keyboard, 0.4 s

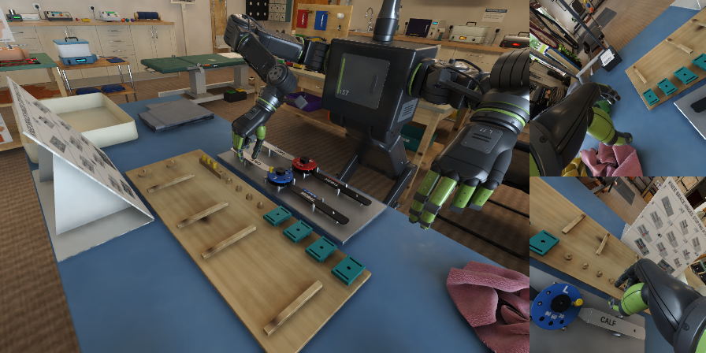R -30 358 648, -4 100 0, -80 -3 -59, 12, tips 15 28 124, 15 66 125, 7 43 73, -10 41 64, -21 39 59. L 279 259 327, 1 100 0, 75 -1 66, 71, tips 15 -4 125, 24 -89 125, 6 -90 126, -10 -40 66, -21 -39 60. Base. Camera 440, 2 55 84, 100 -4 0

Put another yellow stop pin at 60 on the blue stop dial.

R> a77 f4 w22 k1 e16 ring 0 -1 2 little 0 -1 1
